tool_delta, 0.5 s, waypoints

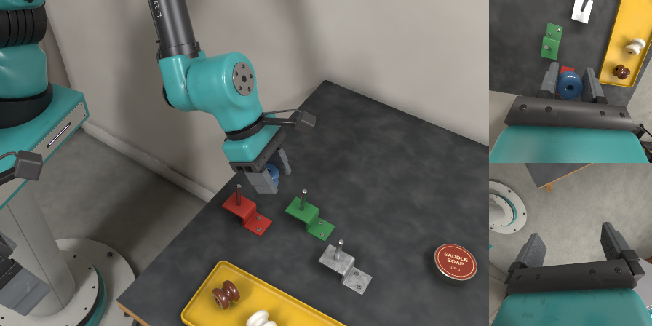R -254 495 286, 39 92 1, 66 -27 -70, 94. L 58 625 547, 43 87 -24, -51 1 -86, 39. Camera 773, 1 73 68, 100 -2 0

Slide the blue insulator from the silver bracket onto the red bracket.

R500500500500500500500 L411491463502499495461
